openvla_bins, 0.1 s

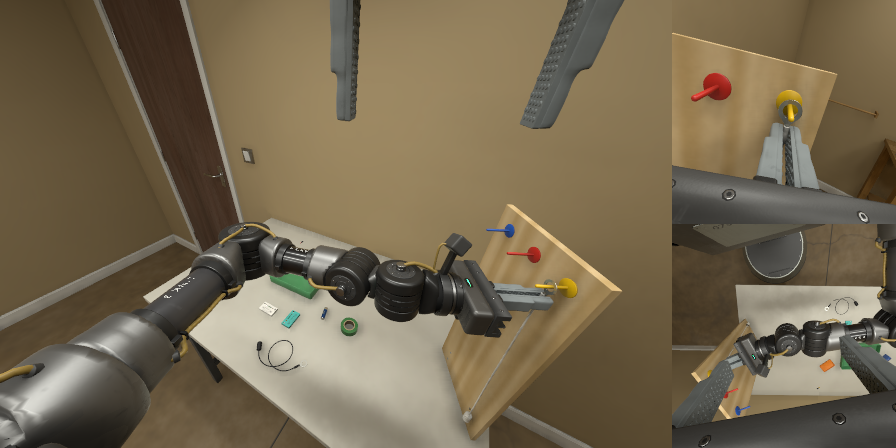R 66 -80 149, 0 85 53, -96 -15 24, 110. L 306 114 342, 100 5 -8, -9 53 -85, 5. Base. Head 16 32. Camera 1552, 0 -85 -53

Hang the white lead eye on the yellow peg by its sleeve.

128 128 128 128 128 128 255 129 129 129 128 128 128 0 128 128 128 128 128
